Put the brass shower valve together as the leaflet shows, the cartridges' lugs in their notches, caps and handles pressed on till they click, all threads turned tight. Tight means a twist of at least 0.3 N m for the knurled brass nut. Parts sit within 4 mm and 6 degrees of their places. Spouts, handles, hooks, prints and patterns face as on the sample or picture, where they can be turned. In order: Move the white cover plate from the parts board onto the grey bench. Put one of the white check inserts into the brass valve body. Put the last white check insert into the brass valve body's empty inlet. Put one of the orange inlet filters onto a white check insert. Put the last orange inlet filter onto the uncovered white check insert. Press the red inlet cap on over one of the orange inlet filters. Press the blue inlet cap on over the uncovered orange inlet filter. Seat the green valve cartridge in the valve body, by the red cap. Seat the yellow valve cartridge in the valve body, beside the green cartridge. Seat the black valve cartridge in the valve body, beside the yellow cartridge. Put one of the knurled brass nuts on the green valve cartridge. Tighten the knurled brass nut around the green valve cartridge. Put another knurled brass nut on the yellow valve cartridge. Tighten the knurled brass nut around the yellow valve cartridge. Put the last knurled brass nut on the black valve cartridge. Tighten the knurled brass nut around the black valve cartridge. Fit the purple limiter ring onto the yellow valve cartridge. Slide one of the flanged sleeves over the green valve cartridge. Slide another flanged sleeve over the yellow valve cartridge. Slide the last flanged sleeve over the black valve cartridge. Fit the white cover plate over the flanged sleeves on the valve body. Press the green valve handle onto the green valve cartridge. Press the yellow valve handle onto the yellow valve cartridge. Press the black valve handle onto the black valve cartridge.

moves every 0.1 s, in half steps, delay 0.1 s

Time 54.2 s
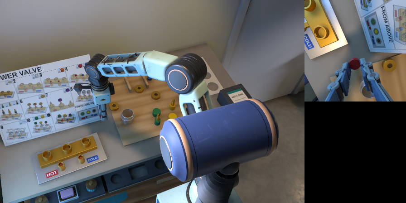C552 R463770432500600502472498596023e531662391

R447502407
R439504415
R432508418
R430508423
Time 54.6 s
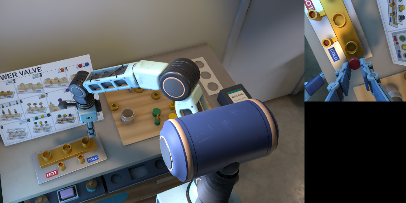C552 R451771412500600501472499596023e525662385

R427510426
R426510429
R428516430
R436520438
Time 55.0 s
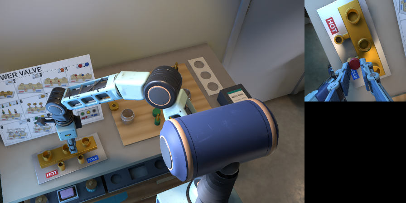C552 R435773396501600501472499596023e514667382

R457528459
R482530483
R497520499
hold
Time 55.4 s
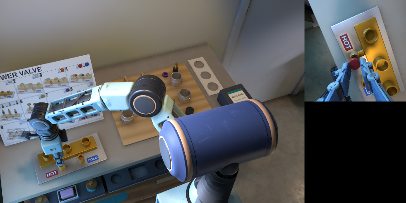C552 R426778386501600501472499596023e505672379

R500500500
hold
hold
R500502500
R500504500
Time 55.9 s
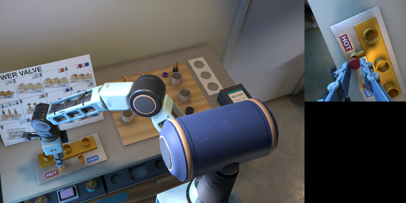C552 R426779386500600501472499596023e505672380

R500506500
R500510500
R500512500
R500512500
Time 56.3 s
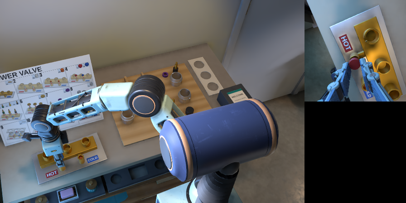C552 R426781386500600501472499596023e505673380

R500508500
R500508500
R500506500
R500506500
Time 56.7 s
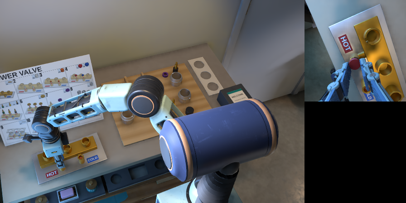C552 R426783386500600501472499596023e504674380

R500506500
hold
R500502500
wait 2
R500504500
R500506500
R500510500
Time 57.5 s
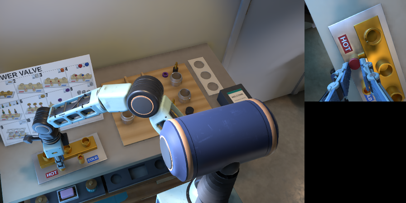C552 R426784386500600501472499596023e504674380

R500516500
R500520500
R500526500
R500530500
R500532500
